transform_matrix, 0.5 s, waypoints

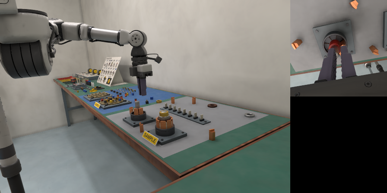R 636 112 129, 0 0 -100, 2 -100 0, 10. Base. Camera 240 -617 305, 47 85 -23, 86 -50 -8
matrix: 1.000 0.015 0.001 0.636 0.015 -1.000 0.004 0.112 0.001 -0.004 -1.000 0.129; gripper: 0.010
base: 0.000 0.000 0.000

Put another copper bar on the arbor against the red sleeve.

matrix: 0.971 0.239 0.004 0.802 0.239 -0.971 0.005 0.195 0.005 -0.004 -1.000 0.117; gripper: 0.020
